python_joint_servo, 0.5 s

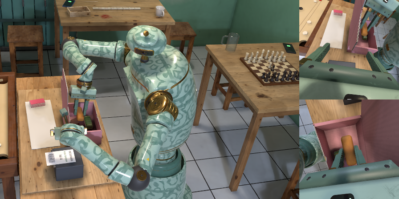R joints 106 22 -81 124 -130 102 -21, 425 7 131, 16 26 -95, 99 1 17, 31. L joints 63 54 -32 109 -95 96 -77, 499 174 168, -4 -82 -58, -100 5 1, 110. Torso joints 172. Base. Camera 661 1466 1248, -30 -77 -57, -95 28 12
right.servo_j([1.845, 0.386, -1.406, 2.172, -2.272, 1.788, -0.373])
right.gripper.move(0.031)
left.servo_j([1.105, 0.937, -0.554, 1.902, -1.653, 1.678, -1.337])
left.gripper.move(0.110)
torso.move(0.172)
base.move(0.000, 0.000, 0.000)

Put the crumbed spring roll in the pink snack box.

right.servo_j([1.794, 0.337, -1.461, 2.122, -2.340, 1.737, -0.351])
right.gripper.move(0.030)
left.servo_j([1.104, 0.937, -0.553, 1.900, -1.652, 1.677, -1.339])
